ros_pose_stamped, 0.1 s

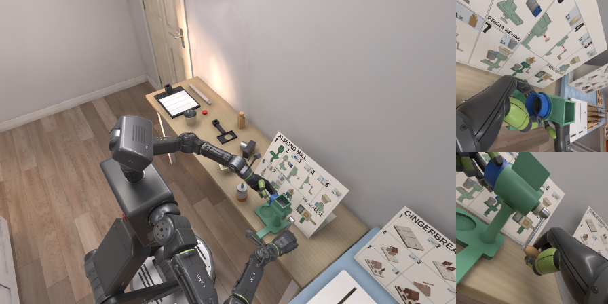R 449 -414 59, 47 0 -88, 88 -1 47, 0, tips 19 41 122, 17 53 124, 6 46 63, -10 43 56, -22 42 51. L 486 -255 147, -18 -97 -17, -76 2 65, 45, tips 16 -15 125, 24 -76 125, 6 -74 125, -10 -43 56, -22 -42 51. Base. Camera -35 -654 1166, 38 54 -75, 81 -58 0
right_pose: {position: {x: 0.4492, y: -0.4139, z: 0.0588}, orientation: {x: 0.690, y: 0.683, z: 0.169, w: 0.171}}
right_gripper: {position: 0.0000}
right_thumb: {thumb_x: 0.0191, thumb_y: 0.0413, thumb_z: 0.1225}
right_index: {index_x: 0.0166, index_y: 0.0531, index_z: 0.1236}
right_middle: {middle_x: 0.0060, middle_y: 0.0460, middle_z: 0.0626}
right_ring: {ring_x: -0.0104, ring_y: 0.0429, ring_z: 0.0558}
right_little: {little_x: -0.0220, little_y: 0.0418, little_z: 0.0510}
left_pose: {position: {x: 0.4861, y: -0.2552, z: 0.1469}, orientation: {x: 0.667, y: -0.375, z: 0.210, w: 0.608}}
left_gripper: {position: 0.0453}
left_thumb: {thumb_x: 0.0159, thumb_y: -0.0146, thumb_z: 0.1245}
left_index: {index_x: 0.0236, index_y: -0.0760, index_z: 0.1253}
left_middle: {middle_x: 0.0063, middle_y: -0.0738, middle_z: 0.1248}
left_ring: {ring_x: -0.0103, ring_y: -0.0429, ring_z: 0.0561}
left_little: {little_x: -0.0220, little_y: -0.0419, little_z: 0.0509}
base: {forward: 0.0000, left: 0.0000, turn_left: 0.000}

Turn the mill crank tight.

right_pose: {position: {x: 0.4163, y: -0.4125, z: 0.0877}, orientation: {x: 0.688, y: 0.684, z: 0.171, w: 0.172}}
right_thumb: {thumb_x: 0.0210, thumb_y: 0.0559, thumb_z: 0.1164}
right_index: {index_x: 0.0186, index_y: 0.0416, index_z: 0.1186}
right_middle: {middle_x: 0.0060, middle_y: 0.0456, middle_z: 0.0632}
right_ring: {ring_x: -0.0106, ring_y: 0.0426, ring_z: 0.0558}
right_little: {little_x: -0.0214, little_y: 0.0413, little_z: 0.0512}
left_pose: {position: {x: 0.4854, y: -0.2563, z: 0.1465}, orientation: {x: 0.668, y: -0.375, z: 0.210, w: 0.607}}
left_gripper: {position: 0.0305}
left_thumb: {thumb_x: 0.0181, thumb_y: -0.0487, thumb_z: 0.1154}
left_index: {index_x: 0.0213, index_y: -0.0572, index_z: 0.1204}
left_middle: {middle_x: 0.0061, middle_y: -0.0606, middle_z: 0.1207}
left_ring: {ring_x: -0.0106, ring_y: -0.0423, ring_z: 0.0559}
left_little: {little_x: -0.0215, little_y: -0.0415, little_z: 0.0513}
base: {forward: 0.0002, left: -0.0001, turn_left: 0.000}
